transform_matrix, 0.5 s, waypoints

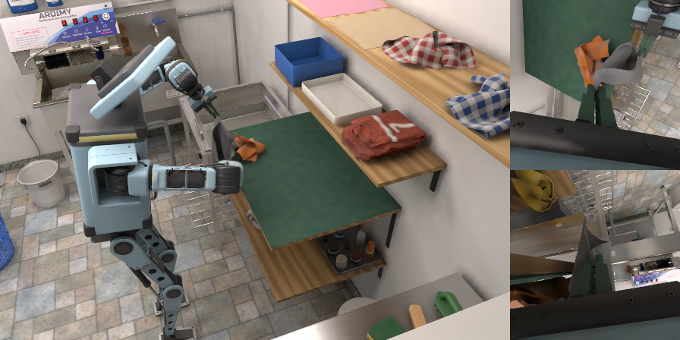R 386 119 881, 2 83 -56, -100 1 -2, 4. L 407 185 1137, 48 -1 -88, -88 -4 -48, 4. Base. Camera 157 -1357 2092, 20 75 -64, 95 -30 -5
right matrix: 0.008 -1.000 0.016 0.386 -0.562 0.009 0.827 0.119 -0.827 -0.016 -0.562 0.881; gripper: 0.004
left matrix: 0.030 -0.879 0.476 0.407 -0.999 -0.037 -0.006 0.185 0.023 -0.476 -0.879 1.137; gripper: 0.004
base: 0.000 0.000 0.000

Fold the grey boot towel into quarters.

right matrix: 0.009 -1.000 0.016 0.386 -0.562 0.008 0.827 0.120 -0.827 -0.017 -0.562 0.882; gripper: 0.006
left matrix: 0.030 -0.877 0.480 0.407 -0.999 -0.038 -0.006 0.185 0.023 -0.479 -0.877 1.137; gripper: 0.000
